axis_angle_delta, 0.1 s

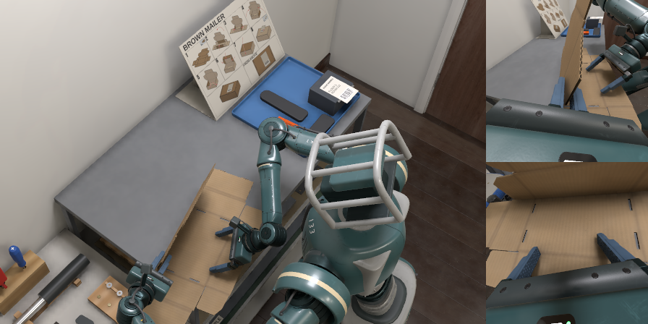R 379 96 18, 72 28 -64, 36 -93 0, 110. L 465 235 132, 14 -94 -32, -96 -4 -28, 11. Base. Camera -81 859 1666, 27 -53 -80, -88 -47 2

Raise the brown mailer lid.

right position: 0.0 -0.1 -1.0; rotation: -0.35 0.94 -0.03 1.6
left position: 4.6 0.5 0.6; rotation: -0.08 0.94 0.34 20.1; gripper: 1.1
base: 0.0 0.0 0.0
